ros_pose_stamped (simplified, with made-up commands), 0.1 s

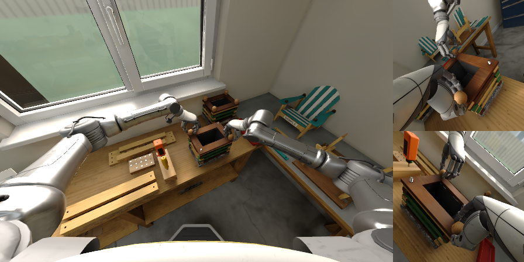R 612 -201 187, 1 -1 -100, 76 65 0, 32, tips 15 27 134, 25 75 135, 6 76 136, -11 70 131. L 652 34 192, 0 1 -100, -7 100 1, 31, tips 15 -27 134, 25 -74 135, 7 -75 135, -11 -70 132. Base. Head 0 49. Camera 134 -1 787, 66 0 -75, 0 -100 0
right_pose: {position: {x: 0.6119, y: -0.2014, z: 0.1867}, orientation: {x: 0.417, y: 0.909, z: -0.004, w: 0.005}}
right_gripper: {position: 0.0322}
right_thumb: {thumb_x: 0.0147, thumb_y: 0.0270, thumb_z: 0.1338}
right_index: {index_x: 0.0249, index_y: 0.0750, index_z: 0.1354}
right_middle: {middle_x: 0.0063, middle_y: 0.0757, middle_z: 0.1356}
right_ring: {ring_x: -0.0110, ring_y: 0.0705, ring_z: 0.1315}
left_pose: {position: {x: 0.6522, y: 0.0336, z: 0.1917}, orientation: {x: 0.035, y: -0.999, z: -0.007, w: 0.001}}
left_gripper: {position: 0.0314}
left_thumb: {thumb_x: 0.0147, thumb_y: -0.0266, thumb_z: 0.1337}
left_index: {index_x: 0.0246, index_y: -0.0738, index_z: 0.1351}
left_middle: {middle_x: 0.0066, middle_y: -0.0747, middle_z: 0.1348}
left_ring: {ring_x: -0.0113, ring_y: -0.0699, ring_z: 0.1316}
base: {forward: 0.0000, left: 0.0000, turn_left: 0.000}
head: {pan: -0.001, tilt: 0.848}

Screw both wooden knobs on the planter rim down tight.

right_pose: {position: {x: 0.6134, y: -0.2036, z: 0.1873}, orientation: {x: 0.184, y: 0.983, z: -0.002, w: 0.001}}
right_gripper: {position: 0.0326}
right_thumb: {thumb_x: 0.0149, thumb_y: 0.0263, thumb_z: 0.1338}
right_index: {index_x: 0.0248, index_y: 0.0745, index_z: 0.1354}
right_middle: {middle_x: 0.0063, middle_y: 0.0753, middle_z: 0.1356}
right_ring: {ring_x: -0.0110, ring_y: 0.0755, ring_z: 0.1315}
left_pose: {position: {x: 0.6510, y: 0.0316, z: 0.1911}, orientation: {x: 0.280, y: -0.960, z: 0.001, w: 0.001}}
left_gripper: {position: 0.0322}
left_thumb: {thumb_x: 0.0148, thumb_y: -0.0263, thumb_z: 0.1337}
left_index: {index_x: 0.0246, index_y: -0.0738, index_z: 0.1350}
left_middle: {middle_x: 0.0066, middle_y: -0.0749, middle_z: 0.1349}
left_ring: {ring_x: -0.0113, ring_y: -0.0704, ring_z: 0.1316}
base: {forward: 0.0000, left: 0.0001, turn_left: 0.000}
head: {pan: -0.004, tilt: 0.848}
